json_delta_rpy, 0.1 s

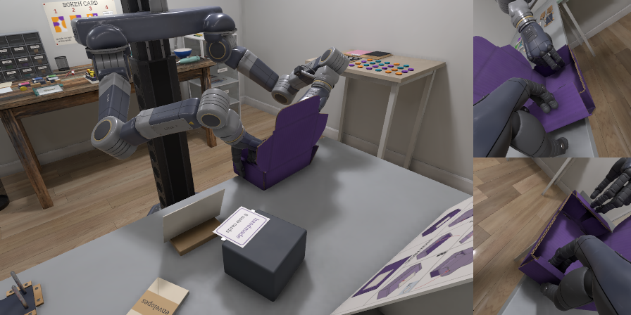R 542 -41 24, 3 -6 -100, -10 99 -6, 5, tips 16 35 124, 23 55 123, 6 55 121, -10 43 54, -22 42 51. L 539 174 73, 4 -17 -98, -20 96 -18, 46, tips 15 -16 125, 24 -76 125, 7 -78 125, -10 -41 66, -21 -40 59. Base. Camera 1104 -466 473, -71 50 -50, 60 80 -5

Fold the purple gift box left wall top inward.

{"right": {"grip": 0.00}, "left": {"position": {"x": -0.3, "y": -0.9, "z": -3.3}}}
